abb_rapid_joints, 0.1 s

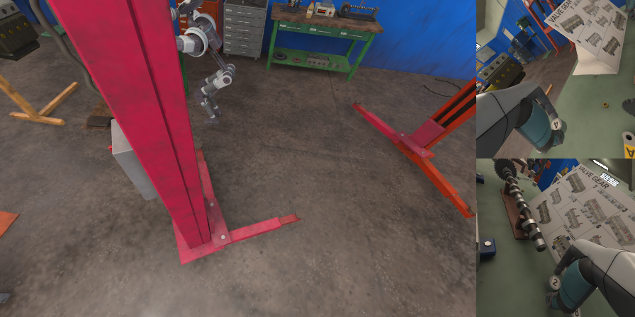R joints 123 59 -89 101 80 -53 5, 815 -269 30, 5 -8 -100, 79 61 -1, 27, tips 22 25 153, 22 91 155, 9 54 93. L joints 142 47 -111 73 108 -48 -19, 949 325 105, 7 9 -99, -79 61 0, 13, tips 22 -34 153, 23 -80 154, 9 -56 79. Torso joints 288. Base. Camera -540 2121 1148, 4 -60 -80, -99 -14 6
T_ROB_R: MoveAbsJ [122.8,59.5,-88.6,101.2,79.9,-53.0,5.1], vmax, fine, tool0;
T_ROB_R: g_MoveTo 26.7;
T_ROB_R: Set_thumb [21.5,25.4,152.9];
T_ROB_R: Set_index [22.3,90.7,154.6];
T_ROB_R: Set_middle [8.6,54.2,93.0];
T_ROB_L: MoveAbsJ [141.9,46.9,-110.8,73.0,108.2,-47.7,-18.5], vmax, fine, tool0;
T_ROB_L: g_MoveTo 13.5;
T_ROB_L: Set_thumb [21.7,-33.8,152.8];
T_ROB_L: Set_index [23.2,-79.9,154.4];
T_ROB_L: Set_middle [8.8,-55.5,78.7];
Set_torso [287.9];
Set_base [0.0,0.0,0.0];

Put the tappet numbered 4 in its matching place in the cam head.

T_ROB_R: MoveAbsJ [122.8,59.5,-88.5,101.3,79.8,-53.1,5.2], vmax, fine, tool0;
T_ROB_R: g_MoveTo 26.6;
T_ROB_R: Set_thumb [21.6,25.2,152.9];
T_ROB_R: Set_index [22.4,90.1,154.5];
T_ROB_R: Set_middle [8.5,54.7,92.5];
T_ROB_L: MoveAbsJ [141.3,47.9,-107.2,74.3,113.1,-51.8,-29.0], vmax, fine, tool0;
T_ROB_L: g_MoveTo 0.0;
T_ROB_L: Set_thumb [22.5,-44.4,150.2];
T_ROB_L: Set_index [24.8,-69.3,151.7];
T_ROB_L: Set_middle [8.9,-54.8,79.2];
Set_torso [287.1];
Set_base [0.1,0.0,0.0];
